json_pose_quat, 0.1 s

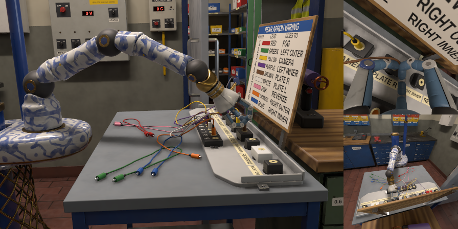R 811 -179 922, 68 7 -73, 10 -99 0, 0, tips 0 -11 132, 5 1 130, -4 5 129. Base. Camera 519 -1242 1203, 3 97 -22, 100 -4 -3
{"arm": {"position": [0.811, -0.179, 0.922], "rotation": [0.021, -0.928, -0.046, -0.369], "gripper": 0.000, "thumb": [0.000, -0.011, 0.132], "index": [0.005, 0.001, 0.130], "middle": [-0.004, 0.005, 0.129]}, "base": [0.000, 0.000, 0.000]}

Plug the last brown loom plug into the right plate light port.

{"arm": {"position": [0.811, -0.180, 0.908], "rotation": [0.021, -0.930, -0.047, -0.365], "thumb": [0.000, -0.001, 0.126], "index": [-0.008, -0.005, 0.122], "middle": [0.003, -0.001, 0.123]}, "base": [0.000, 0.000, -0.001]}
